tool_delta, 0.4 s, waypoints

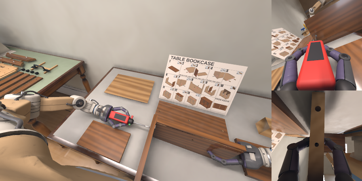R 328 513 155, -79 53 31, -36 0 -93, 10, tips 0 -15 145, 0 12 145. L -55 507 299, 94 5 -34, -33 40 -86, 34, tips 0 25 145, 0 -26 145. Base. Head 28 44. Camera 578, 0 70 72, 100 0 0

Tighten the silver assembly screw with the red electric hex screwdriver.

R497500504499501500490t500537475i500451457 L502500507500500503485t500460478i500555463
